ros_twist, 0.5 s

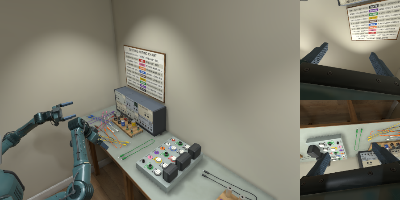R 530 -201 1111, 50 0 -87, 0 100 0, 110. L 594 171 1177, 88 -46 11, 39 84 38, 110. Base. Camera 87 -947 1779, 69 57 -44, 63 -78 -2

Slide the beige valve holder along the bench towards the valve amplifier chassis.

right_twist: {linear: {x: 0.000, y: 0.000, z: 0.000}, angular: {x: 0.00, y: 0.00, z: 0.00}}
right_gripper: {position: 0.110}
left_twist: {linear: {x: -0.011, y: -0.059, z: -0.090}, angular: {x: -0.33, y: 1.25, z: 0.28}}
left_gripper: {position: 0.110}
cmd_vel: {linear: {x: 0.000, y: 0.000}, angular: {z: 0.000}}
